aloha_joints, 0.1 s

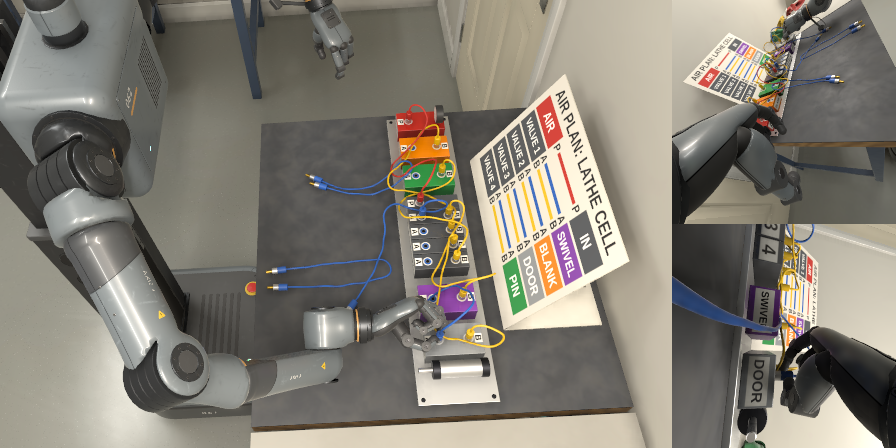R joints 30 63 -78 81 -71 -51 96, 613 -316 66, 79 -49 -37, 61 69 39, 0, tips 11 36 107, 25 55 111, 6 45 63, -14 43 56. L joints 77 103 -124 107 -19 26 80, 436 355 123, 0 1 -100, -57 82 0, 39, tips 17 -8 116, 27 -85 117, 6 -44 75, -13 -40 66. Torso joints 722. Base. Camera 450 -738 1137, -2 54 -84, 100 -4 -5
[1.350, 1.791, -2.164, 1.871, -0.340, 0.460, 1.390, 0.41, 0.017, -0.008, 0.116, 0.027, -0.085, 0.117, 0.006, -0.044, 0.075, -0.013, -0.040, 0.066, 0.516, 1.091, -1.362, 1.410, -1.243, -0.898, 1.673, 0.00, 0.011, 0.036, 0.107, 0.025, 0.055, 0.111, 0.006, 0.045, 0.063, -0.014, 0.043, 0.056, 0.722, 0.000, 0.000, 0.000]

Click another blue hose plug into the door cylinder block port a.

[1.360, 1.782, -2.165, 1.868, -0.357, 0.459, 1.416, 0.42, 0.017, -0.008, 0.116, 0.027, -0.085, 0.118, 0.006, -0.044, 0.075, -0.013, -0.040, 0.066, 0.510, 1.071, -1.381, 1.356, -1.266, -0.885, 1.714, 0.00, 0.021, 0.058, 0.094, 0.023, 0.030, 0.092, 0.006, 0.045, 0.063, -0.014, 0.043, 0.057, 0.721, 0.000, 0.000, 0.000]
